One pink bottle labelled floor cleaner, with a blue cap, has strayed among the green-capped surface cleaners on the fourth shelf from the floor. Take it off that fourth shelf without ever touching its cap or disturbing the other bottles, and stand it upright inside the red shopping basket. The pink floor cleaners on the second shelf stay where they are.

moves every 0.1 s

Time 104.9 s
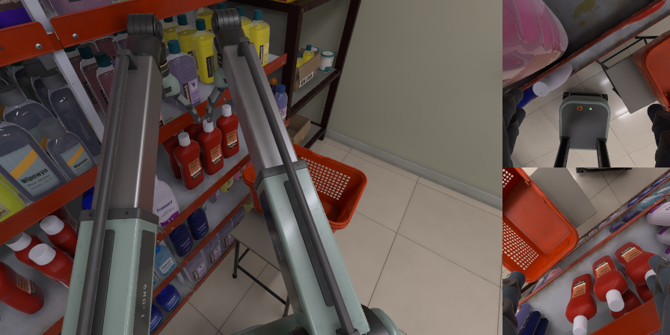C545 R485601412500600500405500470126t500425646i512574647m488574647e492550391 L443599394500600500595500530126t500575645i512426647m488426647e444548371

R500499500t500501500i500499500m500499500 L500499499
Rt500505500i500495500m500495500 L504500494501500500500
L510501485502500501500
R500499499t500504500i500496500m500496500 L516504474504500501500
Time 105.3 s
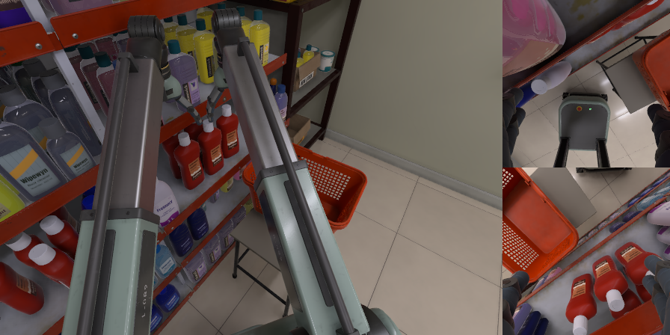C545 R485601413500600500405500470122t500430646i512569647m488569647e492550391 L445599392499600502595500530126t500575645i512426647m488426647e445548369

Rt500504500i500496500m500496500 L518508465505500502500
R497497497502499501500 L512515456505500501500
R493495494504497503500t500502501 L503523449504500501500
R486491488507494505500t500511503i500492502m500492502 L491530444503500501500
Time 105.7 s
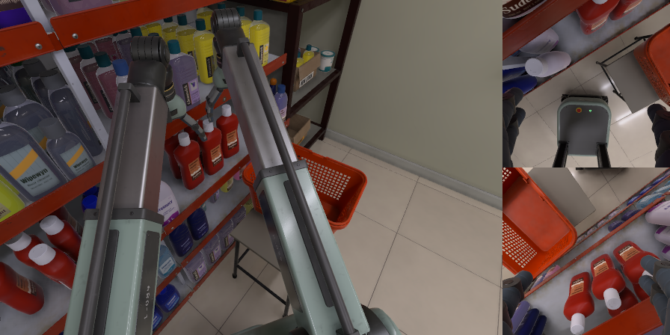C545 R484601412498600502405499468115t500433646i512565647m488565647e492550389 L448605377498600507595500530126t500575645i512426647m488426647e450553353

R480487483510491507500t500503501i500498501m500498501 L484535443
R476484479513489509500t500510501i500492501m500492501 L480537444
R474483477515488511500t500498499i500501499m500501499 L479537445501500500500
R473482477516487511500t500505500i500495500m500495500 L478536446
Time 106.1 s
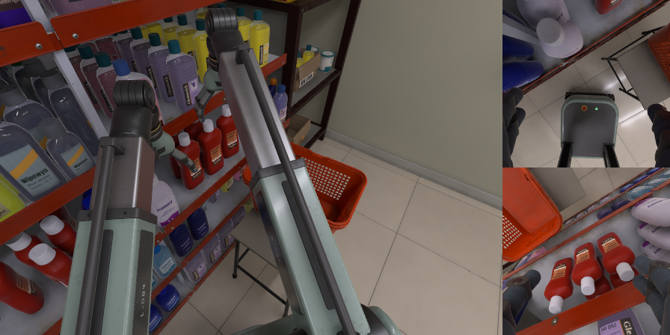C545 R476596405487598516410495456103t500440648i512560648m488560648e491547377 L441618358497600509595500530126t500575645i512426647m488426647e445565332

R472482477516487511500t500493497i500506498m500506498 L479535447501500501500
R472482477515487511500t500494498 L481531454
R471483477515487511500i500506499m500506499 L486524464
R472483477515487511500 L491515477500500500500
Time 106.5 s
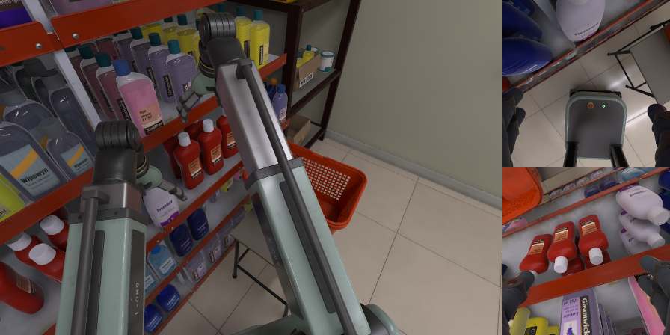C545 R466590398471591530419494442113t500435646i512565647m488565647e491547362 L435628344497599510595500530126t500575645i512426647m488426647e441576316

R472483477516487511500
R473483477515487512500t500499500 L498502496
R473483478515487512500
R473483478515487511500
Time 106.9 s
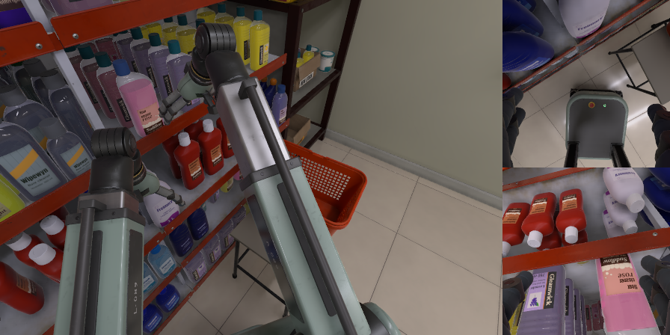C545 R456584391455580540430495429115t500434646i512565647m488565647e492548349 L434629342497599510595500530126t500575645i512426647m488426647e440578313

R474485479515488510500
R478487482513490509500
R483489486510492507500
R489493491506495505500
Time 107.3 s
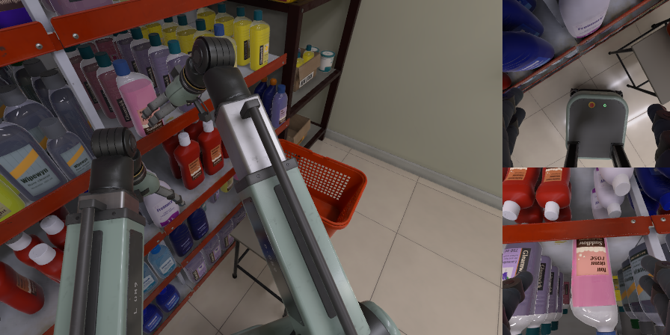C545 R448580385443569545438500421115t500434646i512565647m488565647e493551340 L434629342497599510595500530126t500575645i512426647m488426647e440578313

R494496496
hold
hold
hold
R499499501t500502500i500499500m500499500
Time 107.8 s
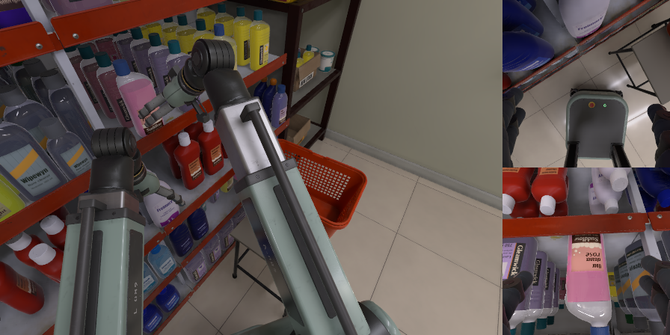C545 R447579384441567545439500421115t500434646i512565647m488565647e493552338 L435629342497599510595500530126t500575645i512426647m488426647e440578313

R494499505t500505500i500495500m500495500
R485499511500501500500t500505500
R474499520500503500500i500495500m500495500
R465499527500504500500t500502500
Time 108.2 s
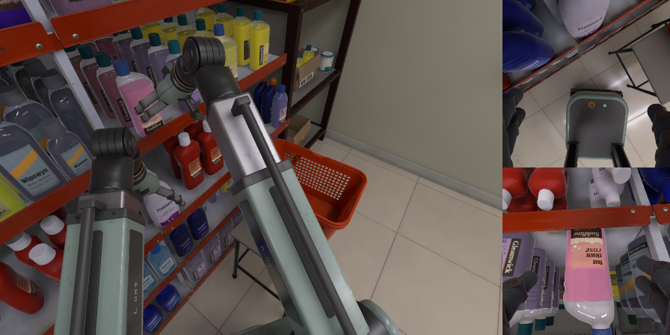C545 R442579389442567546438500422104t500439646i512560647m488560647e489551341 L434629342497599510595500530126t500575645i512426647m488426647e440578313

R460499531500505500500
R459499531500504500500t500503501i500496501m500496501
R464498527500504500500t500501500i500499500m500499500
R471499522t500505501i500495501m500495501
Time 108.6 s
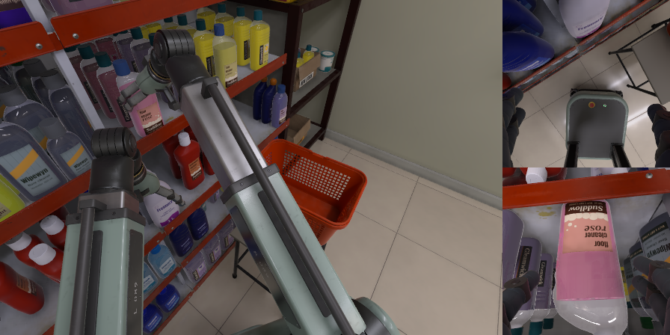C545 R429579399444567549434500425099t500441646i512557647m488557647e476550350 L435629342497599510595500530126t500575645i512426647m488426647e440578313

R479498516500503501500t500499500i500501500m500501500
R484499512t500499499
Rt500498499i500502499m500502499
hold
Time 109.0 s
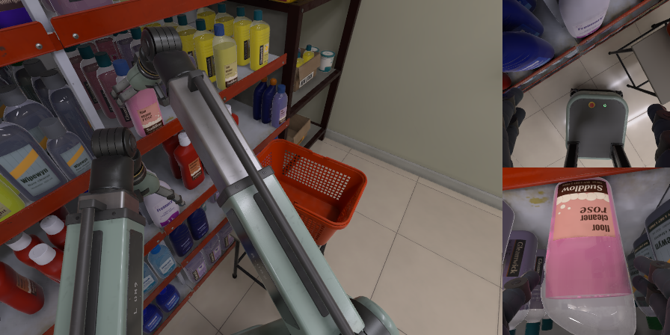C545 R423579403445567550433500426100t500441646i512558647m488558647e470549354 L434629342497599510595500530126t500575645i512426647m488426647e440578313

hold
R500499500
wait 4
R501498500
hold
hold
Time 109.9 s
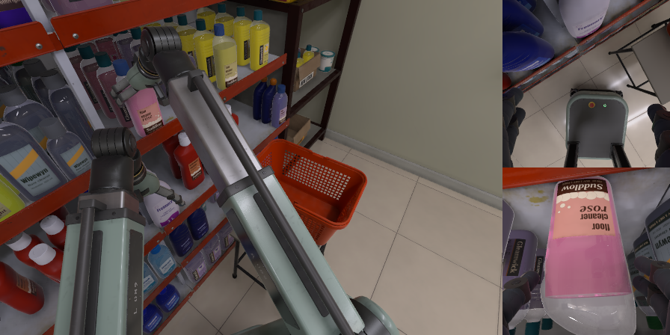C545 R424578403445567550433500426100t500441646i512558646m488558646e470549354 L435629342497599510595500530126t500575645i512426647m488426647e440578313

hold
Rt500507500i500494500m500494500
Rt500513500i500488500m500488500
Rt500512500i500488500m500488500
Ri500488500m500488500
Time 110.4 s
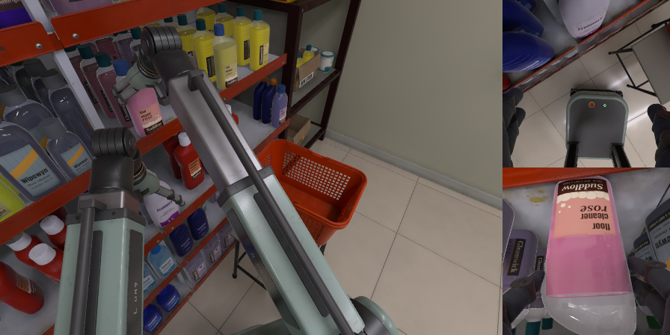C545 R423578403445567550433500426081t500451646i512549646m488549646e470549354 L435629342497599510595500530126t500575645i512426647m488426647e440578313

Rt500501500i500501500m500501500
Ri500494500m500494500
Rt500512500i500487500m500487500
Rt500520499i500479499m500479499
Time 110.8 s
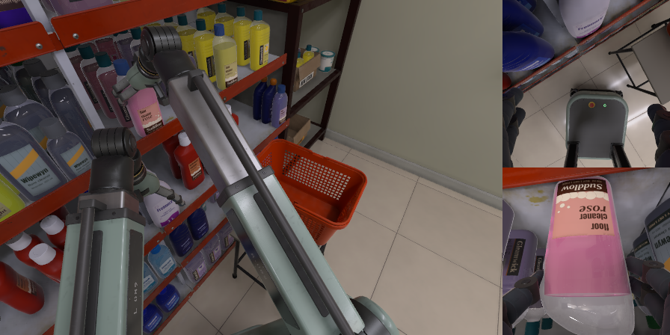C545 R423578403445567550433500426079t500451646i512547646m488547646e470549354 L435629342497599510595500530126t500575645i512426647m488426647e440578313

Ri500482499
Rt500525496i500478497m500478497
hold
hold
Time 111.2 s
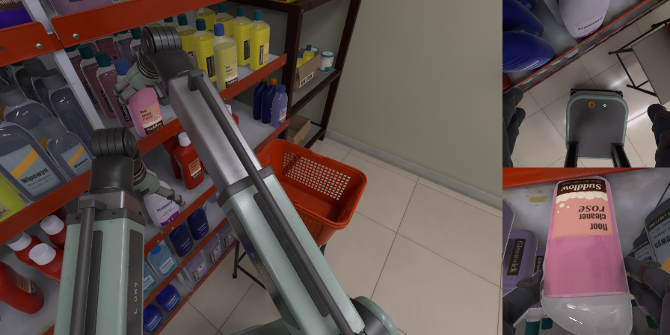C545 R424578403445567550433500426075t500453646i512545647m488545647e470549354 L435629342497599510595500530126t500575645i512426647m488426647e440578313

R501498501
R501490501
R501480501
R500470500501500500500
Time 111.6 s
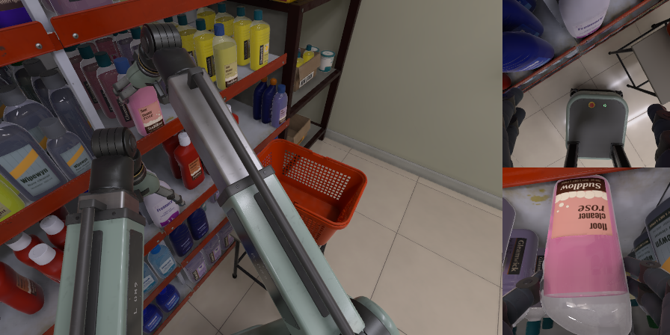C545 R424577403445567550433499426075t500452645i512544646m488545647e470547354 L435629342497599510595500530126t500575645i512426647m488426647e440578313

R500465498
R500470498
R501479498
R504489496
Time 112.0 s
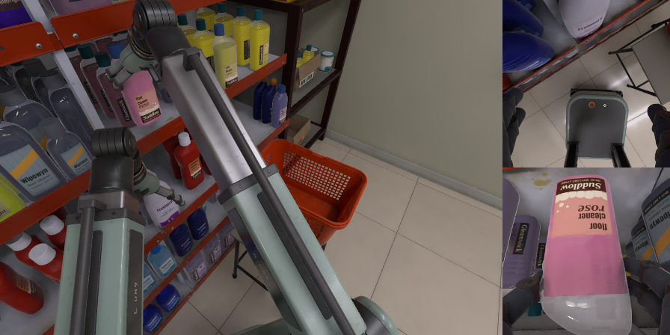C545 R424567403445567550433500426075t500452645i512544646m488545646e469539355 L435629342497599510595500530126t500575645i512426647m488426647e440578313

R509495492
R516499485
R524500479
R532499471
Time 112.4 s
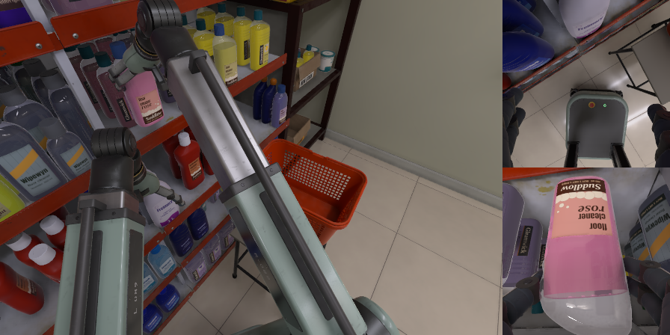C545 R428567399445567550433500426075t500452645i512544646m488545646e473540351 L435629342497599510595500530126t500575645i512426647m488426647e440578312

R537498466
R537497465
R534498468
R528498475
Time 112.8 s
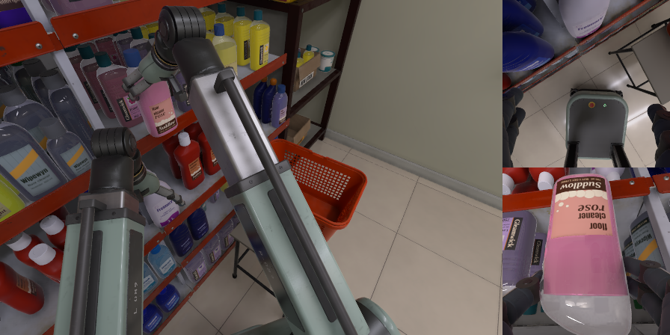C545 R440567388445567550433500426075t500452645i512544646m488545646e484541340 L435629342497599510595500530126t500575645i512426647m488426647e440578313

R520498482
R512498490
L500499500
hold
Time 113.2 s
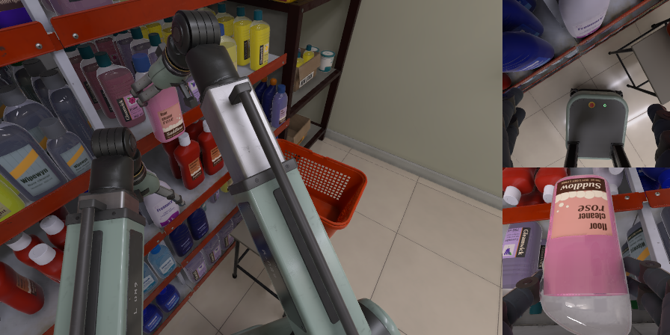C545 R445568384445567550433500426075t500452645i512544646m488545646e488542336 L434629342497599510595500530126t500575645i512426647m488426647e440578313

R500497499
hold
hold
hold
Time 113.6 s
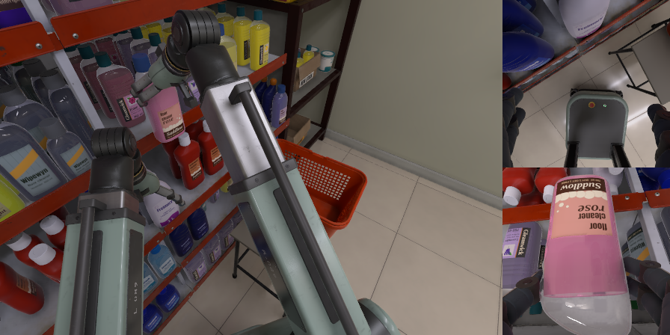C545 R445567383445567550433500426075t500452645i512544646m488545646e488542336 L434629342497599510595500530126t500575645i512426647m488426647e440577313

R509504504500501500500
R518511509
R531522517500503500500
R540529522500503500500
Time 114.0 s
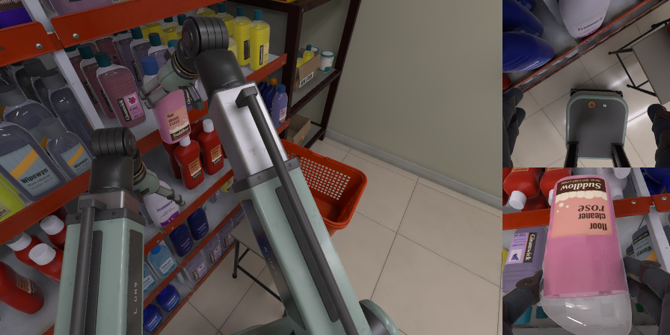C545 R449571386446567551432500427075t500452645i512544646m488545646e492545337 L435629342497599510595500530126t500575645i512426647m488426647e440578313

R547534527500505500500
R550536528500505500500
R550536529501505500500
R550537528501505500500
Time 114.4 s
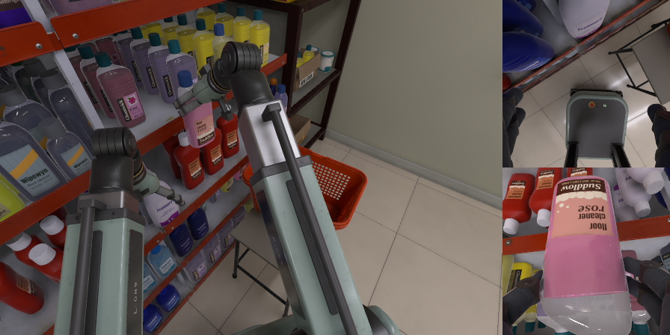C545 R465584396448567553428500431075t500452645i512544646m488545646e504556343 L434629342497599510595500530126t500575645i512426647m488426647e440578313

R550537528500505500500
R551537528500505499500
R551537528500505499500
R550536529500504500500
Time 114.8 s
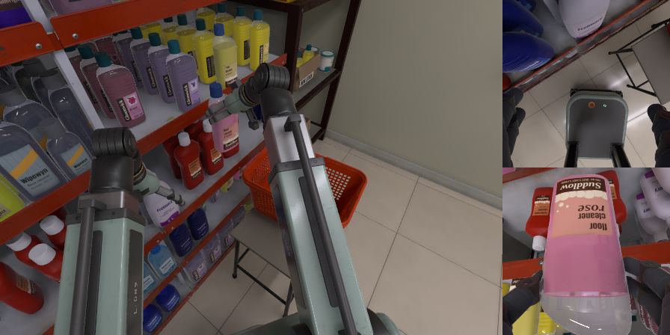C545 R482597405451567556424500435075t500452645i512544646m488545646e516567349 L434629342497599510595500530126t500575645i512426647m488426647e440578313

R550537529500505500500
R550536529500505500500
R550537528501505499500
R550536528501505499500
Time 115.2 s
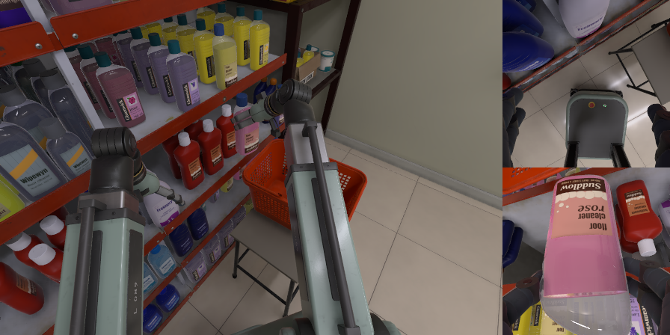C545 R499610416454567558421500439075t500452645i512544646m488545646e528577356 L434629342497599510595500530126t500575645i512426647m488426647e440578312

R550537528501505500500
R550538527500505500500
R548540526500504500500
R546543525500504499500
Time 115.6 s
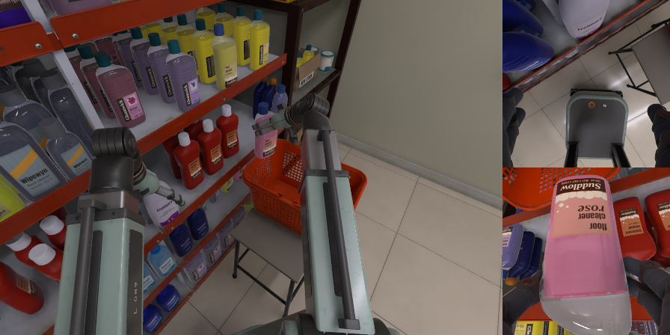C545 R516624425457567561418500443075t500452645i512544646m488545646e540588363 L434629342497599510595500530126t500575645i512426647m488426647e440578312

R542546524500504499500
R539550522500504500500
R535554519500504500500
R531557517
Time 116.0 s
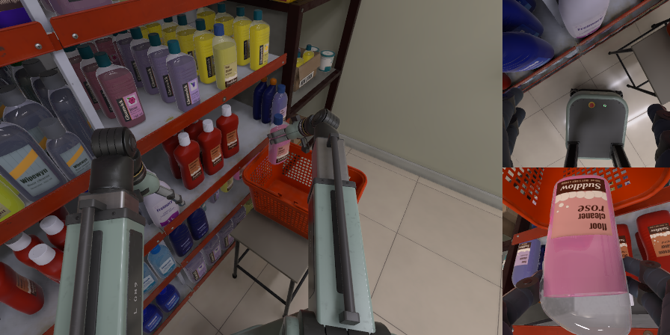C545 R530642433460567563416500446075t500452645i512544646m488545646e550602370 L434629342497599510595500530126t500575645i512426647m488426647e440578312

R526560514500503499500
R521562512
R517564508
R512565506500501500500
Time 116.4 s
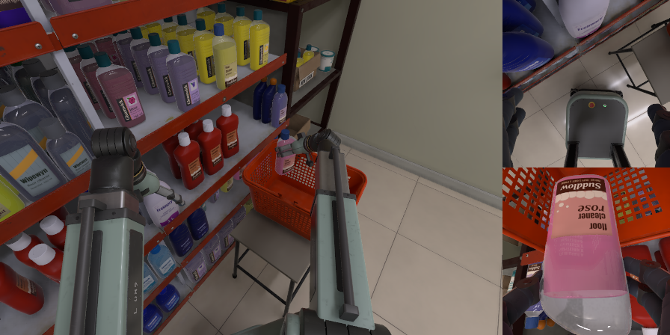C545 R538663438462567563414500448075t500452645i512544646m488545646e556620375 L434629342497599510595500530126t500575645i512426647m488426647e440578312

R508566503
R504567501500501500500
R502566499
R501563499
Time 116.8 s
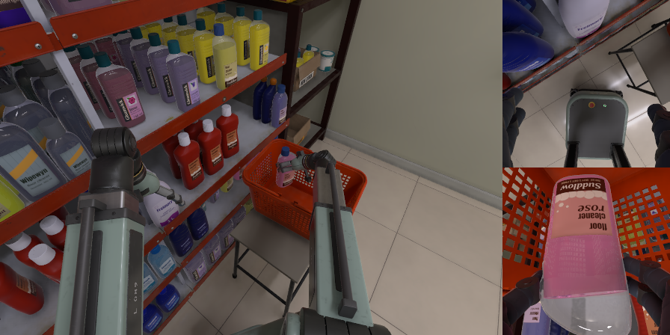C545 R540687439462567564414500449075t500452645i512544646m488545646e558639377 L434629342497599510595500530126t500575645i512426647m488426647e440578312

R500555498
R500545499
R500532498
R500522499
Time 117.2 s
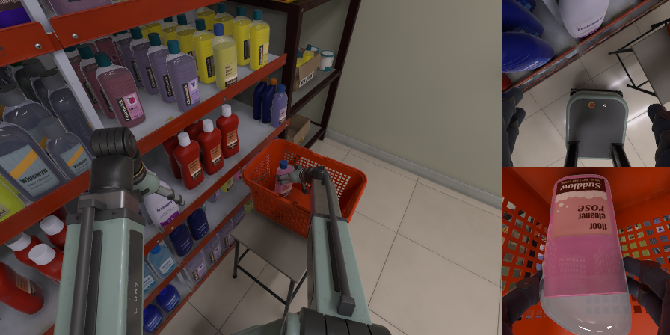C545 R540705439462567564414500449075t500452645i512544646m488545646e558654377 L434629342497599510595500530126t500575645i512426647m488426647e440578312

R500511499
R500504499
hold
hold
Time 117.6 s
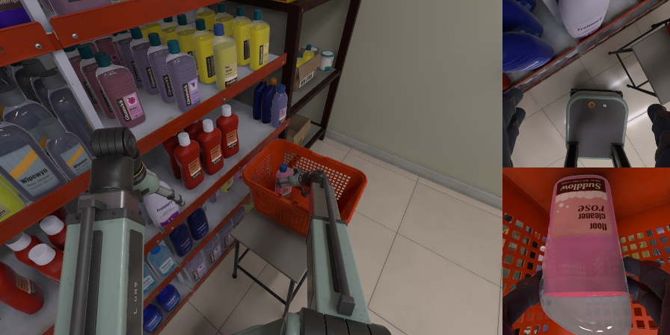C545 R540708439462567564414500449075t500452645i512544646m488545646e558658378 L434629342497599510595500530126t500575645i512426647m488426647e440578312

hold
hold
hold
R499496499
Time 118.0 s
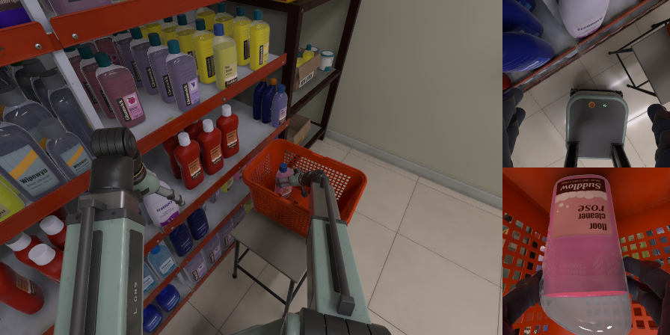C545 R540708439462567564414500449075t500452645i512544646m488545646e558657378 L434629342497599510595500530126t500575645i512426647m488426647e440578312

hold
hold
R500496499
hold
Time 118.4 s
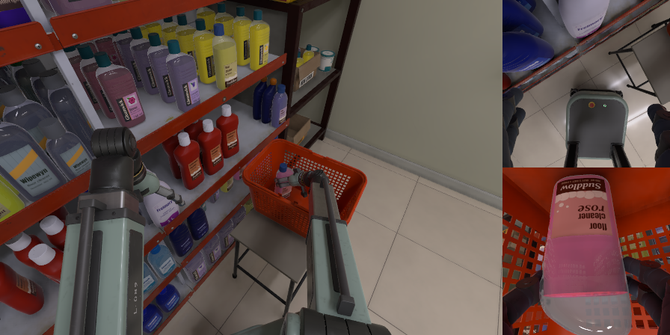C545 R540708439462567564414500449075t500452645i512544646m488545646e558657377 L434629342497599510595500530126t500575645i512426647m488426647e440578312

hold
R500498499
R500501499
R500503499
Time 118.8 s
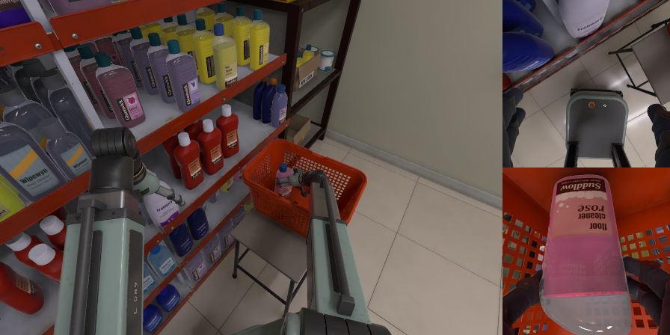C545 R540708439462567564414500449075t500452645i512544646m488545646e558657377 L434629342497599510595500530126t500575645i512426647m488426647e440578312

R500504499
R500504499
R500504499
R500497499
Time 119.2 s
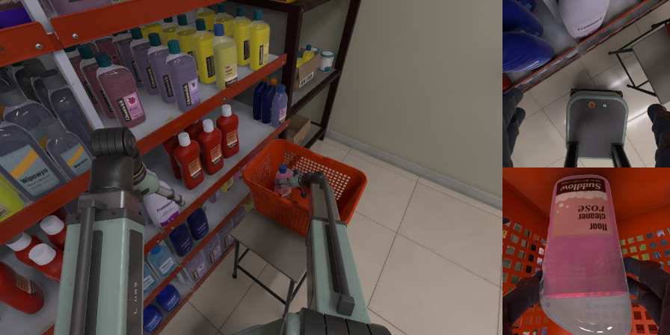C545 R540710439462567564414500449075t500452645i512544646m488545646e558659378 L434629342497599510595500530126t500575645i512426647m488426647e440578313

hold
hold
hold
hold
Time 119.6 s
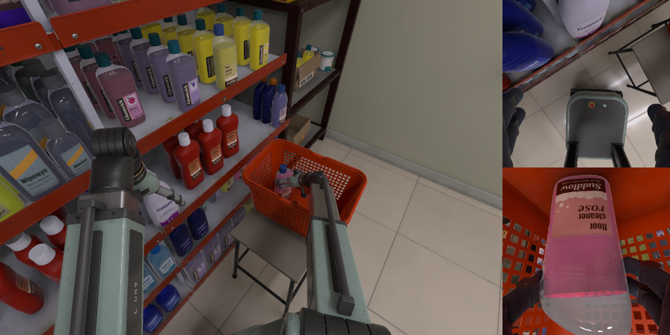C545 R540710439462567564414500449075t500452645i512544646m488545646e558659377 L434629342497599510595500530126t500575645i512426647m488426647e440578312

hold
R500499500t500521498i500482498m500482498
Rt500509500i500493500m500493500
Rt500499500i500501500m500501500
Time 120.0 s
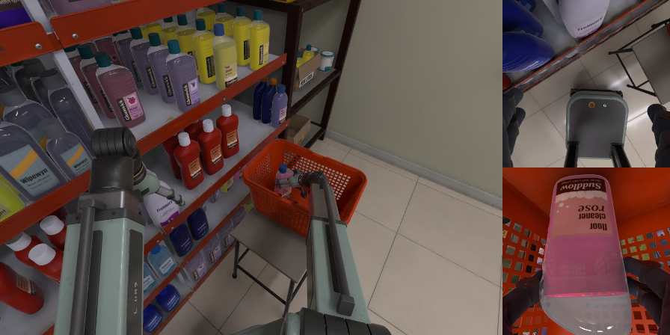C545 R540710439462567564414500449076t500452645i512545646m488545646e558659378 L434629342497599510595500530126t500575645i512426647m488426647e440577313

Rt500497500i500503500m500503500
Rt500496500i500504500m500504500
Rt500487500i500514500m500514500
Ri500516500m500516500
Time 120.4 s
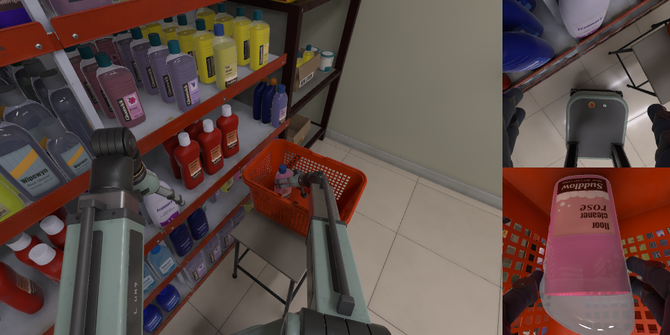C545 R540710439462567564414500449089t500446646i512551647m488552647e558659378 L434629342497599510595500530126t500575645i512426647m488426647e440578313

Rt500492500i500511500m500510500
Ri500503500m500502500
Ri500499500
R500499499
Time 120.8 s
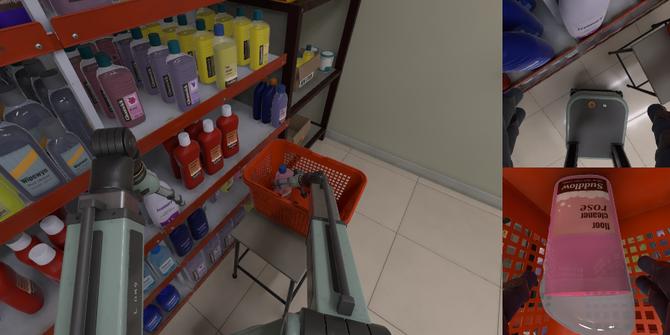C545 R540710439462567564414500449106t500438646i512562647m488561647e558659378 L434629342497599510595500530126t500575645i512426647m488426647e440578313

R502493495i500499500
R506484489t500501500
R511470481
R515458475
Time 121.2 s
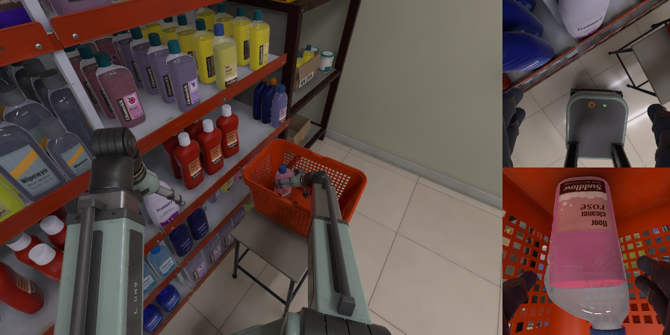C545 R541705436462567564414500449106t500438646i512561647m488561647e559655375 L434629342497599510595500530126t500575645i512426647m488426647e440578313

R515447475
R513440478
R509436484
R505434489
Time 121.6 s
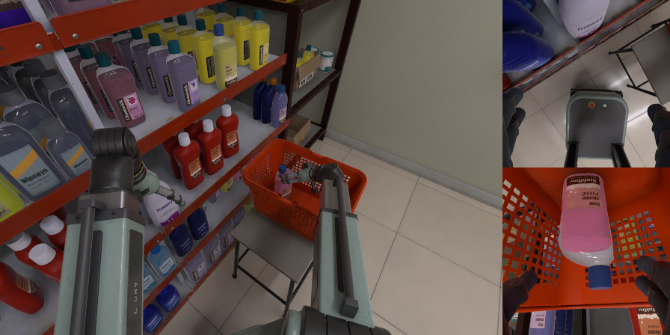C545 R546687429462567564414500449105t500439646i512561647m488561647e562639366 L434629342497599510595500530126t500575645i512426647m488426647e440578313

R503434493
R503437496
R502447497
R501459498
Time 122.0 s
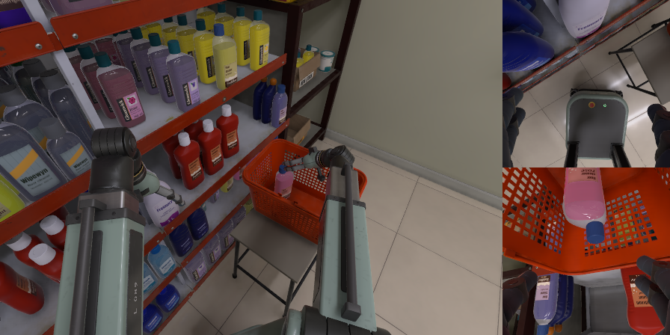C545 R547666427462567564414500449105t500439646i512561647m488561647e563621364 L434629342497599510595500530126t500575645i512426647m488426647e440578313

R500475499
hold
hold
R500499500
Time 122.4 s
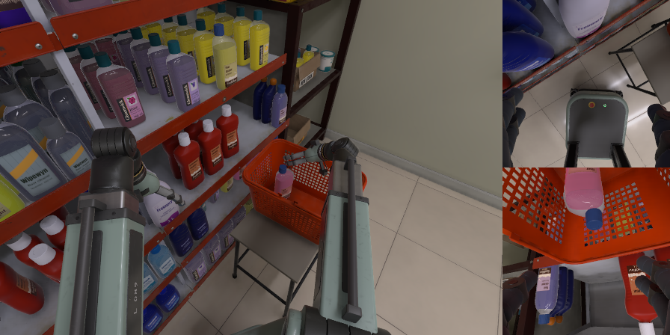C545 R547660426462567564414500449105t500439646i512561647m488561647e563617363 L434629342497599510595500530126t500575645i512426647m488426647e440578313

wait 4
R499500500
hold
hold
hold
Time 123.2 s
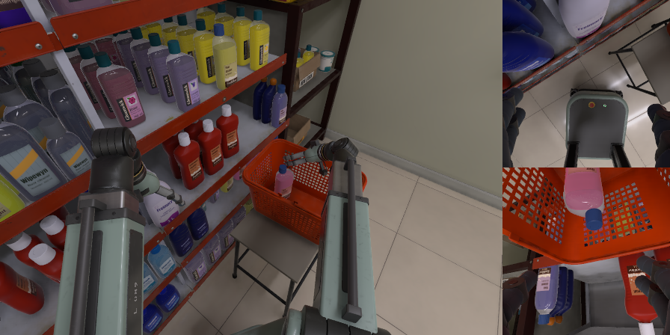C545 R547660426462567564414500449105t500439646i512561647m488561647e563617363 L434629342497599510595500530126t500575645i512426647m488426647e440578313

hold
hold
hold
hold
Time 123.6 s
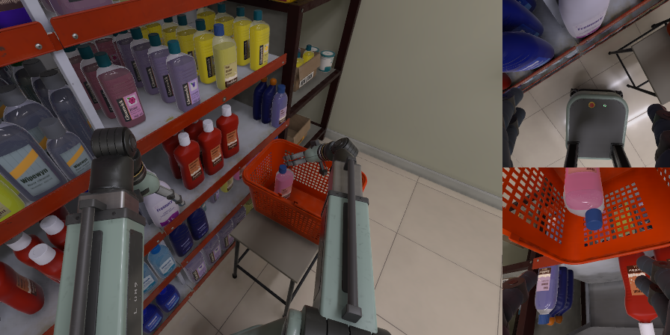C545 R547660426462567564414500449105t500439646i512561647m488561647e563617363 L434629342497599510595500530126t500575645i512426647m488426647e440578313

hold
hold
hold
hold
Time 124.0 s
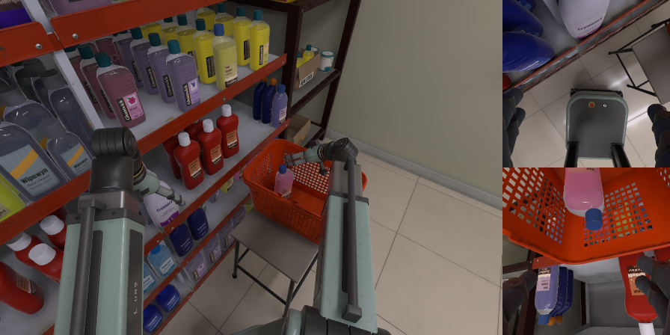C545 R547660426462567564414500449105t500439646i512561647m488561647e563617363 L434629342497599510595500530126t500575645i512426647m488426647e440578313

done
